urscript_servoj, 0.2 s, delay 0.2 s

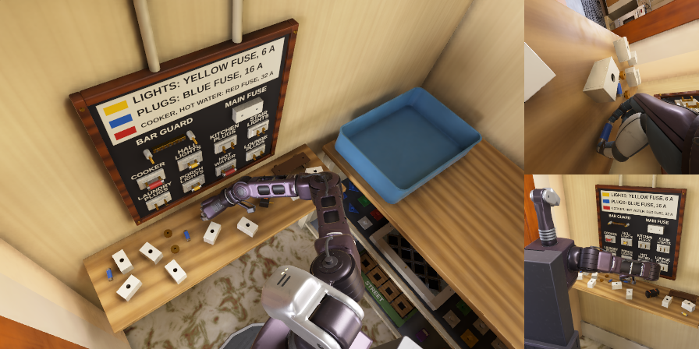R joints 52 56 -81 84 105 -25 -90, 530 -219 815, 50 -5 -87, 10 99 0, 21, tips 12 16 104, 14 61 105, 6 37 57, -8 34 52, -17 33 47. Torso joints 700. Base. Camera 95 136 1906, 31 -46 -83, -76 -65 8
servoj([0.9153, 0.9723, -1.4219, 1.4629, 1.8371, -0.4418, -1.5708])
rq_move(189)
set_thumb([0.012, 0.016, 0.104])
set_index([0.014, 0.061, 0.105])
set_middle([0.006, 0.037, 0.057])
set_ring([-0.008, 0.034, 0.052])
set_little([-0.017, 0.033, 0.047])
set_torso([0.700])
set_base([0.000, 0.000, 0.0000])

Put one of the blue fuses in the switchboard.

servoj([0.9699, 1.0856, -1.4516, 1.6197, 1.6981, -0.4007, -1.4159])
rq_move(236)
set_thumb([0.017, 0.056, 0.087])
set_index([0.019, 0.022, 0.085])
set_middle([0.006, 0.037, 0.054])
set_ring([-0.009, 0.034, 0.049])
set_little([-0.017, 0.034, 0.043])
set_base([0.000, 0.000, 0.0001])
